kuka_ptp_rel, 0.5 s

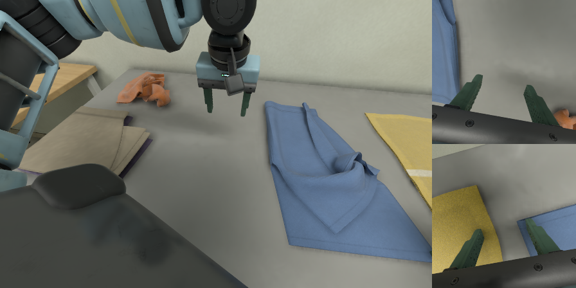R joints 131 63 -95 112 -88 89 -153, 488 -321 22, 1 0 -100, -37 93 0, 70. L joints 149 42 -96 110 100 -93 90, 504 192 145, 16 6 -99, -38 93 0, 70. Torso joints 281. Base. Head 32 48. Camera 218 42 379, 56 35 -75, 53 -85 0

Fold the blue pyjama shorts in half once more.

R: PTP_REL {A1 4.47, A2 -4.52, A3 1.95, A4 -4.27, A5 4.14, A6 3.83, A7 -0.88}
R: GRIP(66.0)
L: PTP_REL {A1 -3.05, A2 -10.18, A3 -0.92, A4 -11.65, A5 -10.95, A6 4.54, A7 -5.70}
L: GRIP(60.4)
